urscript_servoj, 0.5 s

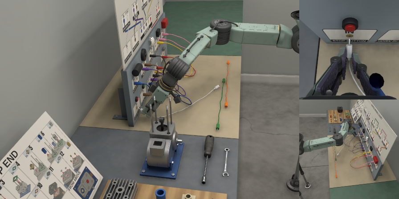R joints 1 97 -96 76 65 -78 79, 855 362 43, 56 -1 -83, -1 -100 1, 12. Torso joints 610. Base. Camera 513 1501 812, 24 -82 -52, -97 -23 -8
servoj([0.0202, 1.6892, -1.6747, 1.3202, 1.1295, -1.3634, 1.3762])
rq_move(231)
set_torso([0.610])
set_base([0.000, 0.000, 0.0000])

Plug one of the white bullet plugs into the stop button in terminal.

servoj([0.0185, 1.6840, -1.6720, 1.2987, 1.1153, -1.3452, 1.3614])
rq_move(255)
set_base([0.000, 0.000, -0.0002])
